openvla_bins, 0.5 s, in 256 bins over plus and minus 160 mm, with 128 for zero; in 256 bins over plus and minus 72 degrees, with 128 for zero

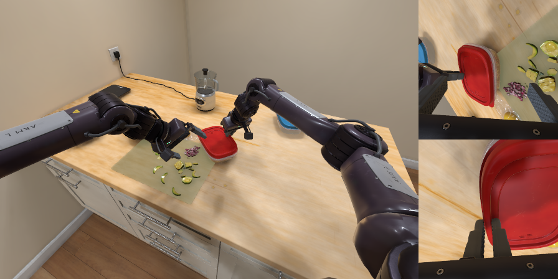R 89 -28 809, -18 42 89, -91 27 -31, 10. L -66 21 618, 54 30 79, -75 59 29, 110. Camera 595, 0 -75 -66

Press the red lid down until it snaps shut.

128 128 128 128 127 129 51 128 128 128 128 128 128 255
